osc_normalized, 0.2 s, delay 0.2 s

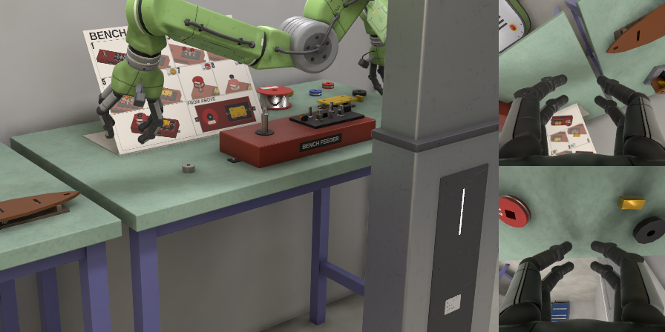R 462 -478 38, -1 -34 -94, 100 -1 0, 27, tips 18 -22 146, 18 21 146, -18 21 146, -18 -21 146. L 240 480 145, 40 4 -91, 42 88 22, 44, tips 18 30 147, 18 -30 147, -18 -30 147, -18 30 146. Base. Camera -1038 1143 569, 76 -56 -33, -60 -80 0

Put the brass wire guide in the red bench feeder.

[0.160, 0.135, -0.002, -0.002, -0.001, -0.023, 0.53, 0.000, -0.019, 0.008, 0.000, 0.014, 0.007, 0.000, 0.014, 0.007, 0.000, -0.014, 0.007, 0.000, 0.000, 0.000, 0.000, 0.000, 0.000, 0.30, 0.000, 0.000, 0.000, 0.000, 0.000, 0.000, 0.000, 0.000, 0.000, 0.000, 0.000, 0.000, 0.000, 0.000, 0.000]
